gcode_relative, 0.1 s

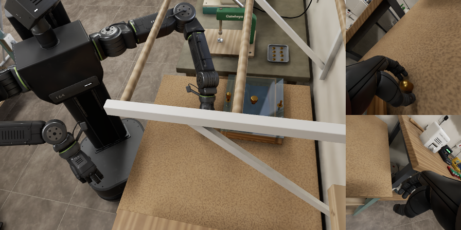R 491 -41 148, 0 1 -100, 97 26 0, 20, tips 13 23 105, 20 56 105, 6 55 105, -8 34 55, -18 33 50. L 430 404 16, 0 0 -100, -82 57 0, 38, tips 13 -14 104, 20 -65 106, 5 -65 105, -8 -34 56, -18 -33 50. Base. Camera 980 108 937, -58 18 -79, 45 89 -12

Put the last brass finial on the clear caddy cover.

T1 G91 G1 X0.0 Y0.0 Z0.0 A0.0 B0.0 C0.0 S20.4
T2 G91 G1 X0.0 Y0.0 Z0.0 A0.0 B0.0 C0.0 S36.5
T2 M100 (thumb) 0.0 -2.0 0.0
T2 M100 (index) -0.5 3.1 -0.5
T2 M100 (middle) 0.0 2.5 0.0
